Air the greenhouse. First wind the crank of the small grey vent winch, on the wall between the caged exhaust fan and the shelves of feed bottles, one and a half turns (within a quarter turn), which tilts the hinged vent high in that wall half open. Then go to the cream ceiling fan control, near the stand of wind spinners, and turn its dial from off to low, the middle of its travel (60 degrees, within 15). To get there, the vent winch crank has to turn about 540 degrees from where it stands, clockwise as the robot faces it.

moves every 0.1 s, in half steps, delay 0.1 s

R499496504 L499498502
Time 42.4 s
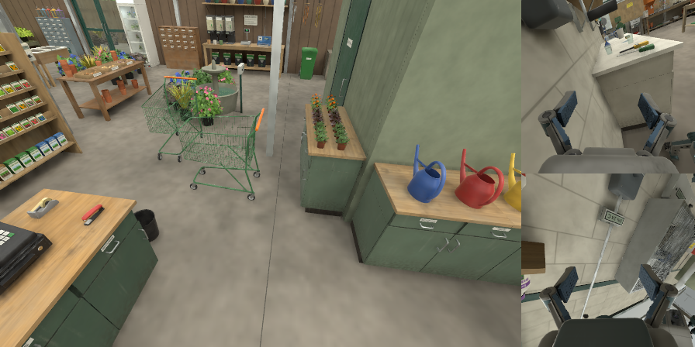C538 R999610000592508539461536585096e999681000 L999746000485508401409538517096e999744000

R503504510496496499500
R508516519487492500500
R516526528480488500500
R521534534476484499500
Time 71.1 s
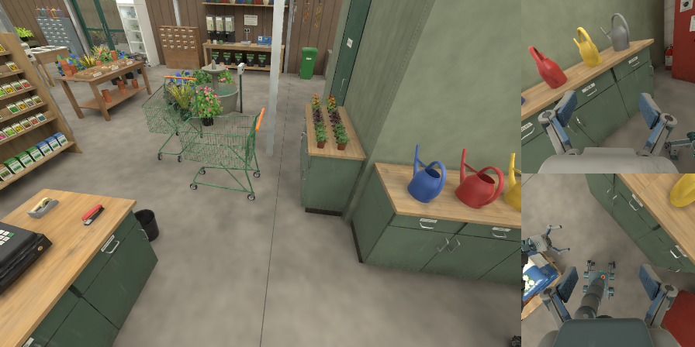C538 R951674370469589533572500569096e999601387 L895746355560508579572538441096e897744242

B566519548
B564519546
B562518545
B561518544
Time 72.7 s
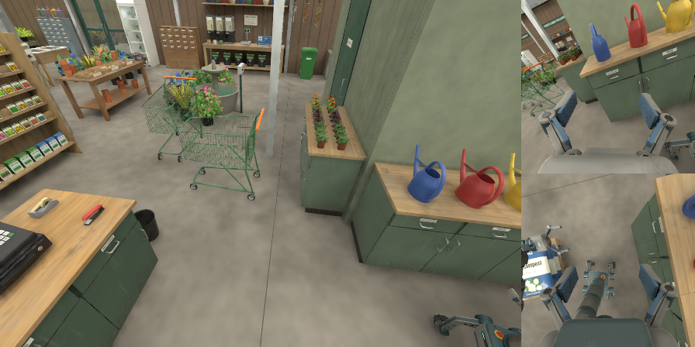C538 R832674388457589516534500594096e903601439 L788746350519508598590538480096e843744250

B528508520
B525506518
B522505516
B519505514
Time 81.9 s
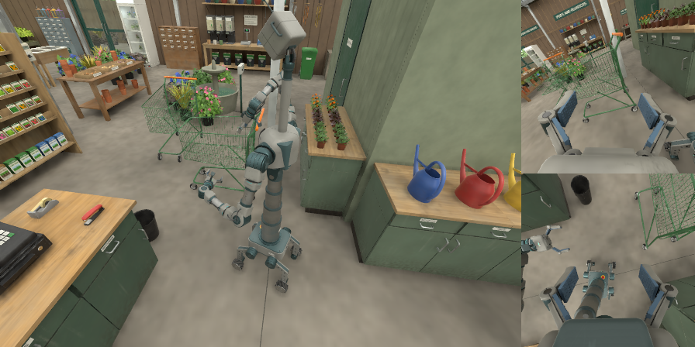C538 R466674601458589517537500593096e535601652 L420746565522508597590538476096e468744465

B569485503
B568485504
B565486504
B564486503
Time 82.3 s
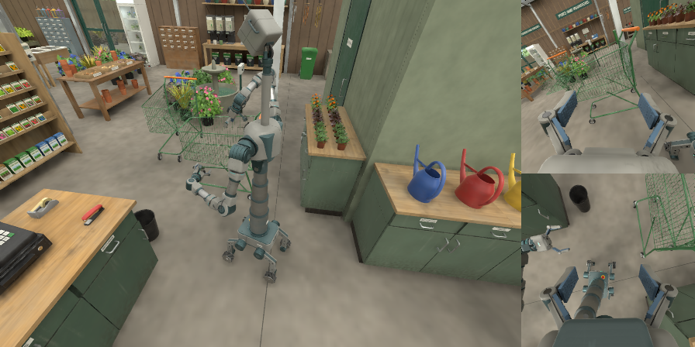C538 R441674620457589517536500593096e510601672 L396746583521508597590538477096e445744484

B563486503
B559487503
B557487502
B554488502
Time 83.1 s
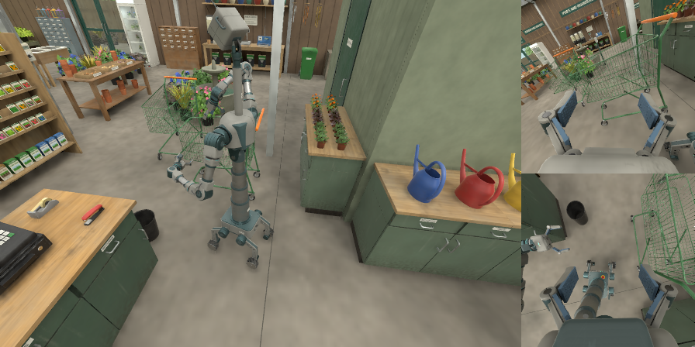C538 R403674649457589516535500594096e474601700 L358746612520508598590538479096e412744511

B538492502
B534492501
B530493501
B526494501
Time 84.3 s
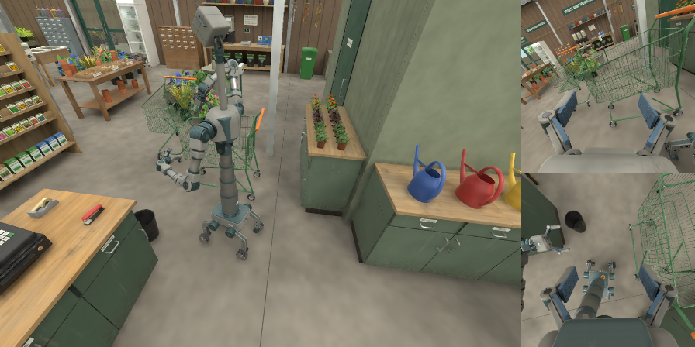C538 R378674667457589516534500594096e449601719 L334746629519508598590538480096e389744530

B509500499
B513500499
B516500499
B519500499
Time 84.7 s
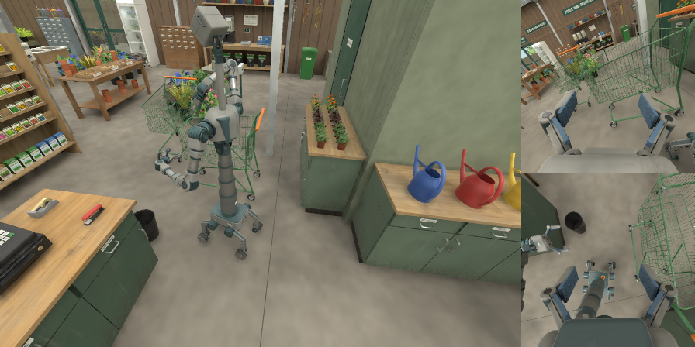C538 R374674669457589516534500594096e444601721 L330746631519508598590538479096e383744532

B523500499
B526500499
B529500499
B532499499
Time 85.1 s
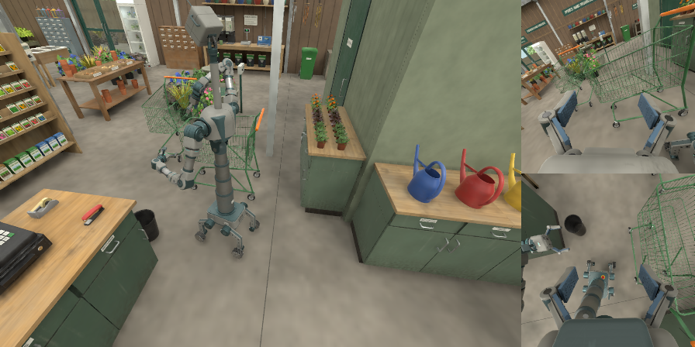C538 R367674673457589516534500594096e437601724 L322746635519508598590538479096e376744536

B535499498
B538500498
B541500498
B545499498
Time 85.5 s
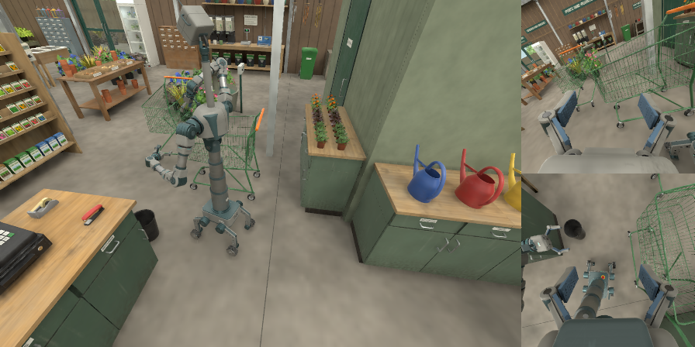C538 R351674681457589516535500594096e420601733 L306746644520508598590538479096e358744545

B547499498
B550500497
B552500497
B555499498
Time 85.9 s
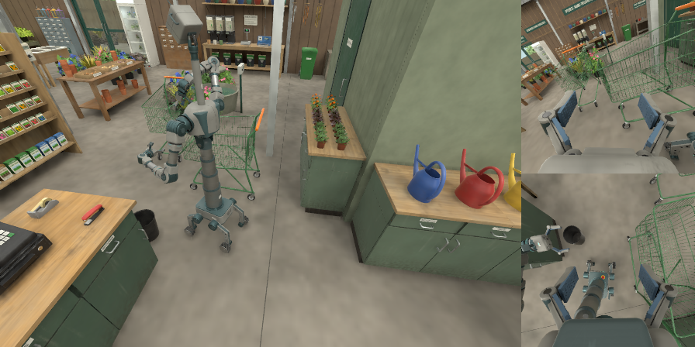C538 R333674691457589516535500594096e401601743 L287746654521508598590538478096e337744555

B557499498
B559499497
B561500497
B563500497
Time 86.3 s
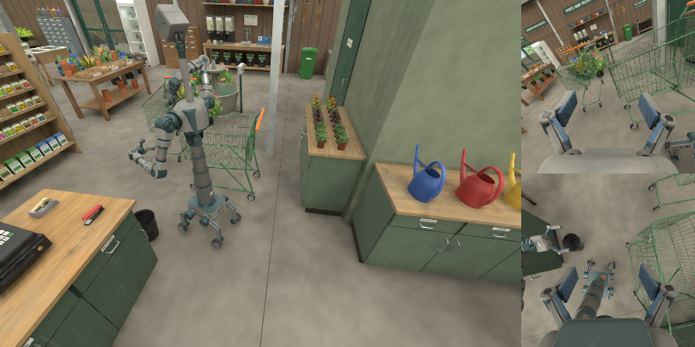C538 R310674703457589517536500593096e379601755 L265746667521508597590538477096e314744567

B565499496
B567499496
B568499497
B569499497
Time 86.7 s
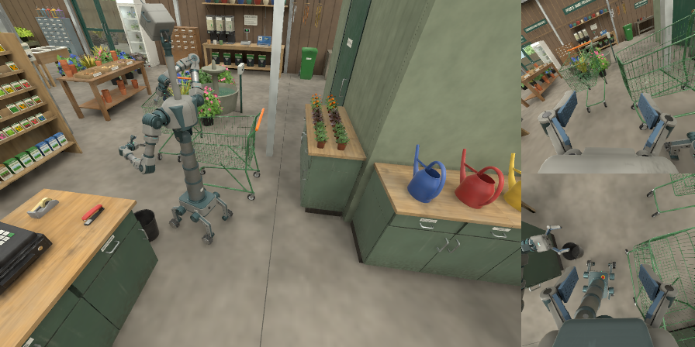C538 R289674715458589517537500593096e361601765 L243746679522508597590538476096e294744578

B571499497
B573500497
B573499496
B573499496
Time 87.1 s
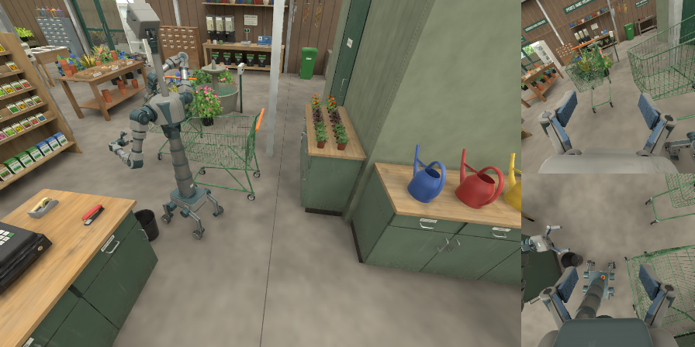C538 R262674731458589518538500593096e334601779 L215746695523508597589538476096e265744593

B575499496
B574499497
B575499497
B576499496
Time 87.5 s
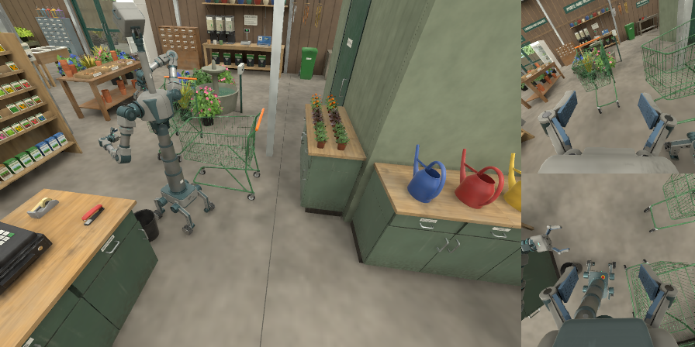C538 R233674747458589518539500592096e307601795 L187746712524508597589538475096e236744610

B575499496
B576499496
B576500496
B575500497
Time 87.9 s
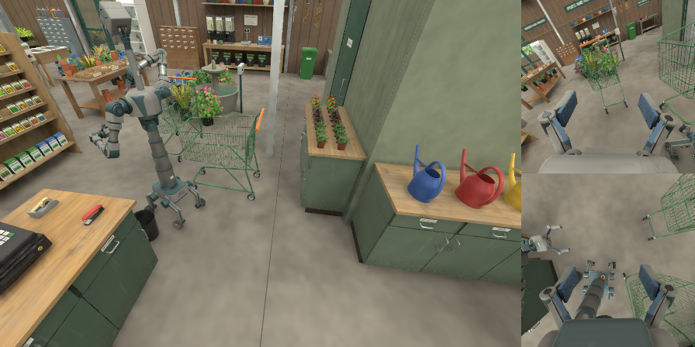C538 R201674767458589519540500592096e272601815 L154746732526508596589538473096e198744631

B574499497
B574499496
B573499496
B571499497
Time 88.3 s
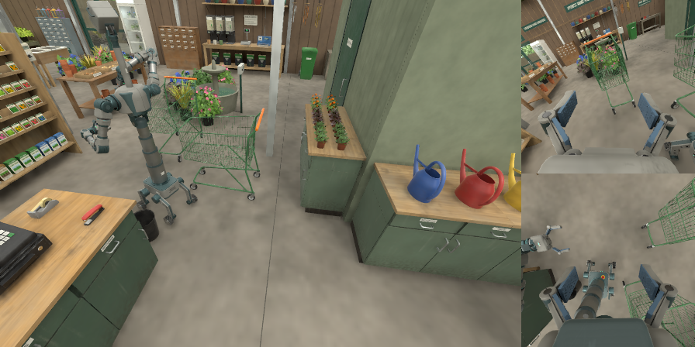C538 R177674781458589519541500591096e251601827 L130746747526508596588538473096e176744644

B571499497
B569499496
B568499496
B566500497
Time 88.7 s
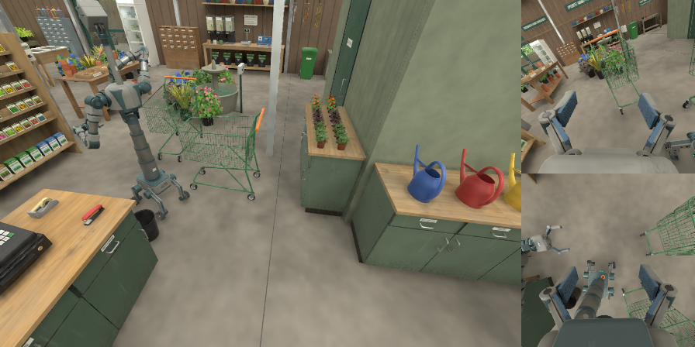C538 R148674800459589520542500591096e220601847 L100746767528508596588538471096e142744664

B564500497
B563499497
B561499497
B559499497
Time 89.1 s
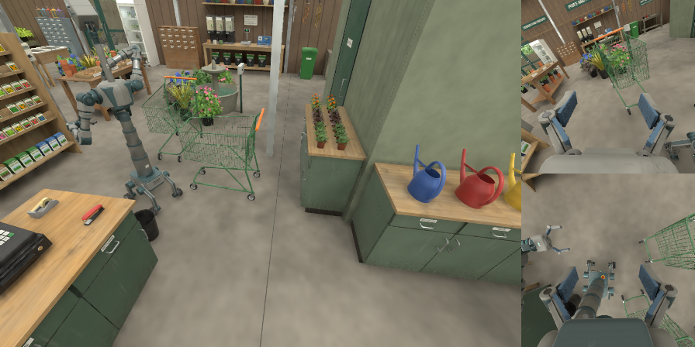C538 R124674815459589520543500590096e197601861 L076746782529508596588538471096e118744679

B557499497
B554500498
B551500498
B550500498
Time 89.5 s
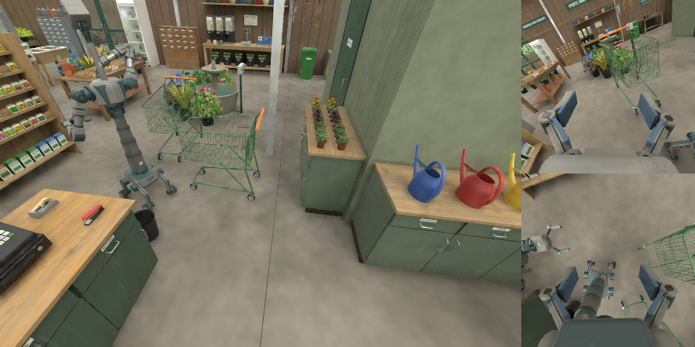C538 R106674827459589520544500590096e182601871 L058746795529508595588538470096e102744689

B546499498
B544499498
B541500498
B538500498
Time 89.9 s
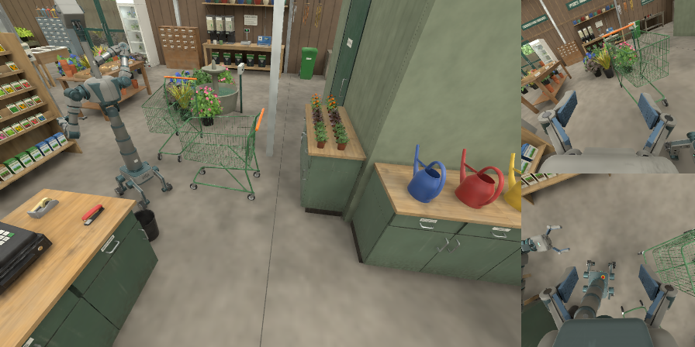C538 R089674839459589520544500590096e165601882 L040746806530508595587538469096e084744701

B535499498
B532499498
B528500498
B525500499
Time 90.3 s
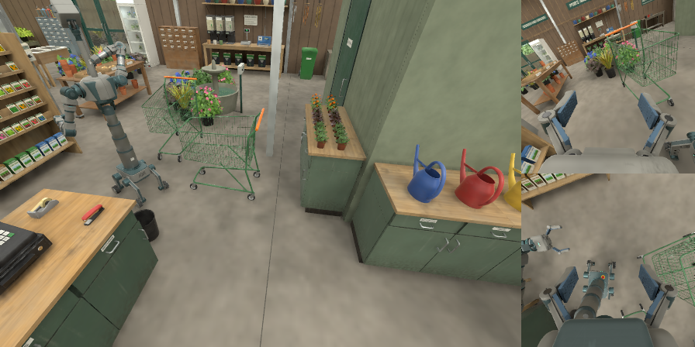C538 R076674848459589521545500589096e152601890 L027746815530508595587538469096e070744710

B522500499
B519500499
B516500499
B512500500
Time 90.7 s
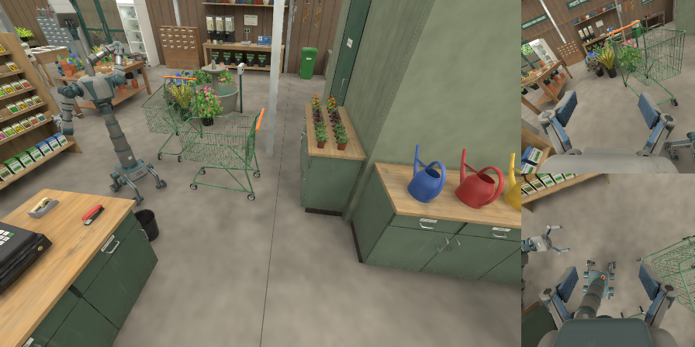C538 R067674854459589521545500589096e143601896 L018746821531508595587538468096e060744716

B509500500
B506500500
hold
B502500499
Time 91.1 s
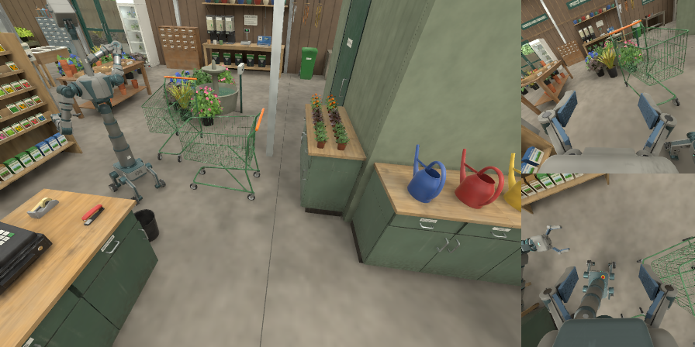C538 R064674855459589521545500589096e141601898 L015746823531508595587538468096e058744718

B506499498
B511499496
B516498495
B522498494
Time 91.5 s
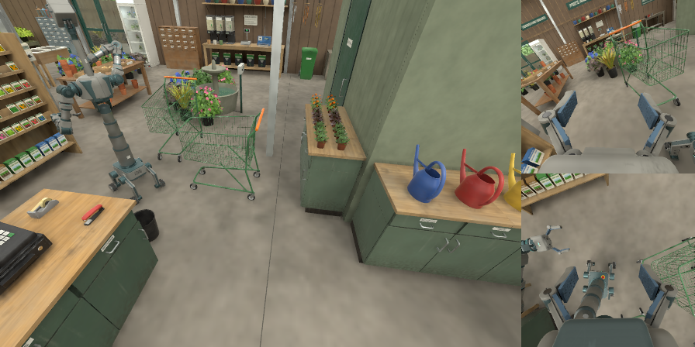C538 R063674858459589521546500589096e138601900 L013746826532508595587538468096e053744721

B527497492
B530497491
B534496490
B539496488
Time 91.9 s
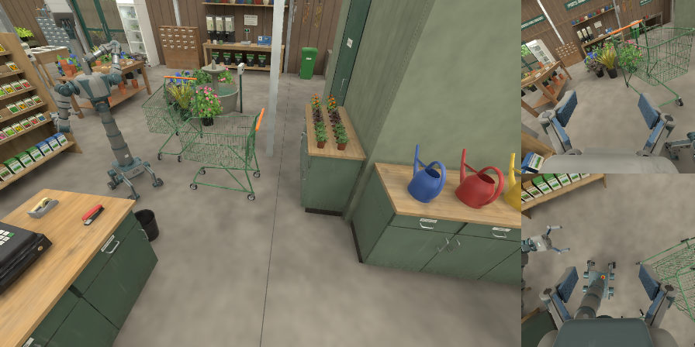C538 R055674865460589522548500588096e133601906 L006746835533508594586538466096e045744728

B543495487
B547495486
B551494484
B555494483
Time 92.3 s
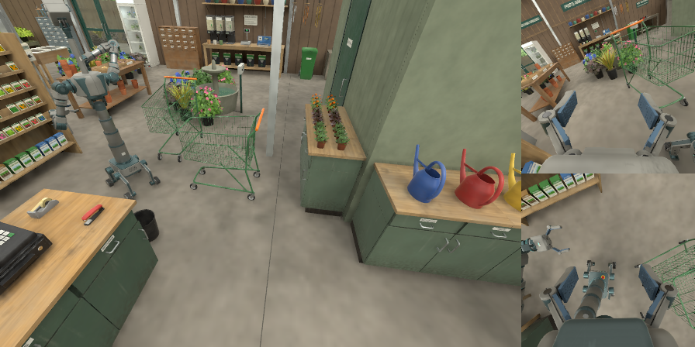C538 R044674880461589524551500586096e123601917 L000746851537508593585538463096e028744743

B557493483
B560493482
B563493481
B566493480
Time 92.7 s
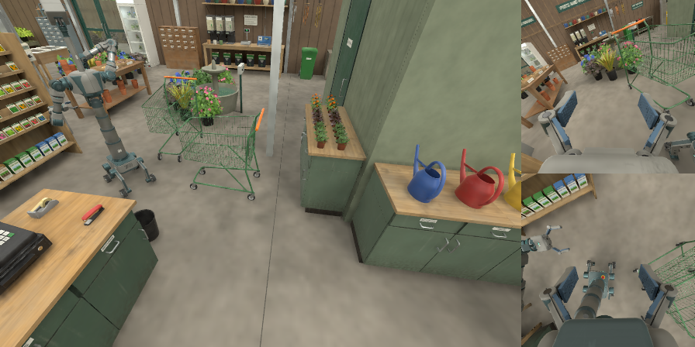C538 R029674899462589526556500583096e111601933 L000746874542508590583538458096e006744764

B567492480
B569492479
B570491478
B571491478
